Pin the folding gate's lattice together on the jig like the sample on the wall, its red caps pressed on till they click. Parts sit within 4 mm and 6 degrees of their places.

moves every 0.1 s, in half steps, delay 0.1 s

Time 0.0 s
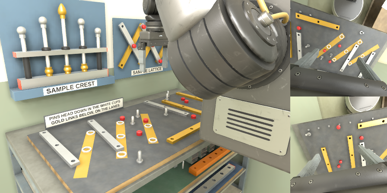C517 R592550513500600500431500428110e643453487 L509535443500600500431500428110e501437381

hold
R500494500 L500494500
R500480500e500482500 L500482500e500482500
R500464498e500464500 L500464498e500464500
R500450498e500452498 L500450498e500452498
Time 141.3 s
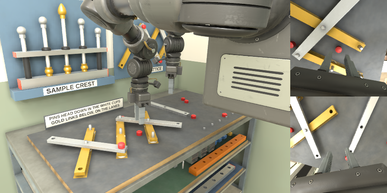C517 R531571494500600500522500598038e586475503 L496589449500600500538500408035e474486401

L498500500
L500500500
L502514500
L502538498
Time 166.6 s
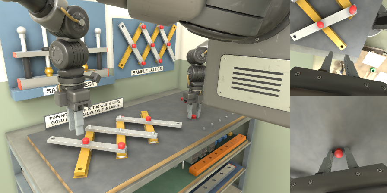C517 R560603494500600500593500538035e609499508 L452571390500600500567500426033e433471341

hold
hold
hold
hold
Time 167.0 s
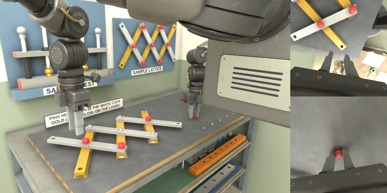C517 R560603494500600500593500538023e609499508 L452571390500600500567500426033e433471341

hold
R500478500
R497454496
R482434481
R467432461500502498500
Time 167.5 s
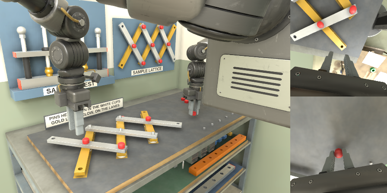C517 R559595492499600500593501538023e609495508 L452571390500600500567500426033e433471341

R447446440500506498500
R432468426500508498500
R425486420500506500500e395496482
R422494416500506500500e390500474
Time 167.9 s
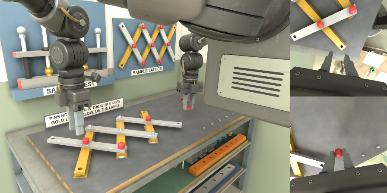C517 R546587478500600500594500534023e593491506 L452571390500600500567500426033e433471341

R424494416500508500500e389502467
R424496416500508500500e394502462
R424496416500506500500
R422494416498506500500e400492448
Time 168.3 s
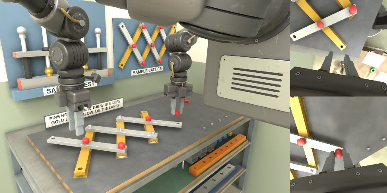C517 R531586461500600501596500529023e570492498 L452571390500600500567500426033e433471341

R425496418498508500500e398486441
R425496420500508502500e404488436
R432498426500506502500
R440498435500506500500
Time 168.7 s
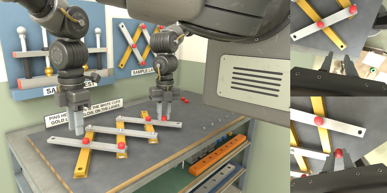C517 R516585444500600500597500524023e551490485 L452571390500600500567500426033e433471341

R457498451
R470500467500502500500
R485500482500502502500
hold
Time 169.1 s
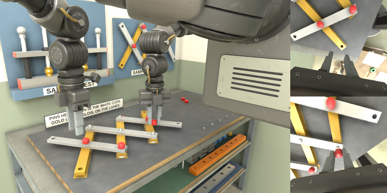C517 R509585436500600500598500522023e544491478 L452571390500600500567500426033e433471341

hold
hold
hold
R500522500
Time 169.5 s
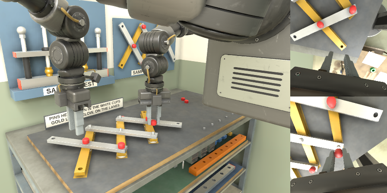C517 R509585436500600500598500521023e544491478 L452571390500600500567500426033e433471341

R500540500
R500542502
R500530502
R502524500
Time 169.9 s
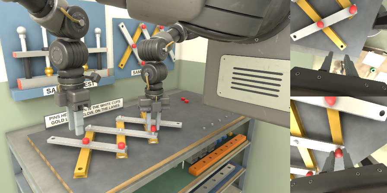C517 R509593436500600500598500521023e544497477 L452571390500600500567500426033e433471341

R502522500
R500520500
R500520500
R500520500
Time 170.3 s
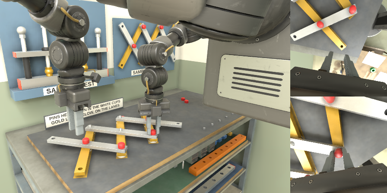C517 R509595436500600501598500521023e544499477 L452571390500600500567500426033e433471341

R500522500
hold
hold
R502512502
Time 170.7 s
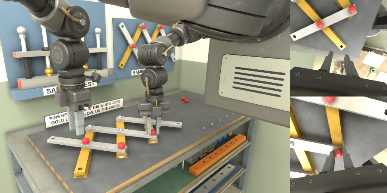C517 R509595436500600501598500522023e544499477 L452571390500600500567500426033e433471341

R502504502498500498510
R500502502
hold
R502498498
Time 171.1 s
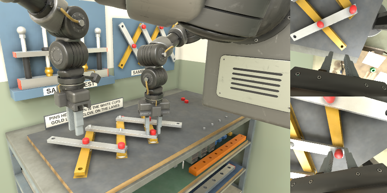C517 R509596437500600500598500522033e544499477 L452571390500600500567500426033e433471341

R502494500
R505480507
R510464523e511464516
R523462549
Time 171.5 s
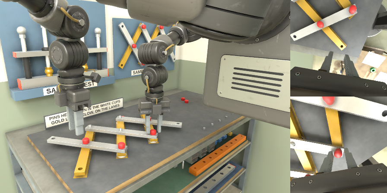C517 R510592438500600500598500521033e545496479 L452571390500600500567500426033e433471341

R535470573500500500503
R544482590
R547490597
R550498599
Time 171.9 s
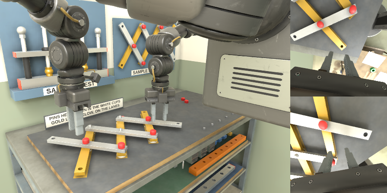C517 R518587456500600500598500521036e558490491 L452571390500600500567500426033e433471341

R547500597
R548500599
R548500599e576488538
R548500599e573486534
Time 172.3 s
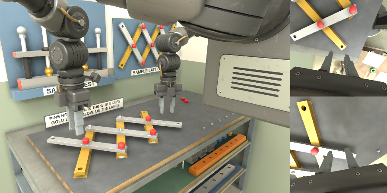C517 R527587476500600500598500521036e575489500 L452571390500600500567500426033e433471341

R548500599e570488528
R546500600e565488523
R548500599
R547500597
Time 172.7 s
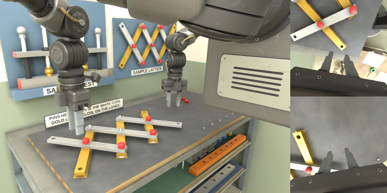C517 R537587497500600500598500522036e588487505 L452571390500600500567500426033e433471341

R548500599
R546500600
R548500599
R548500599
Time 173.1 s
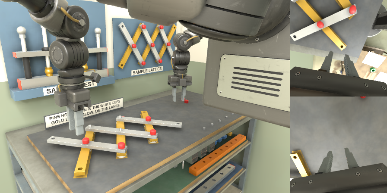C517 R546588517500600500598500522036e598487507 L452571390500600500567500426033e433471341

R548498599
R546498600
R545500598
R542502588
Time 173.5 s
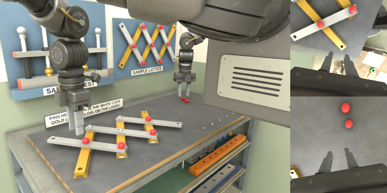C517 R556587538500600499598500522036e600488508 L452571390500600500567500426033e433471341

R538504577
R528506558
R519508539e485522496
R509506519e493518497
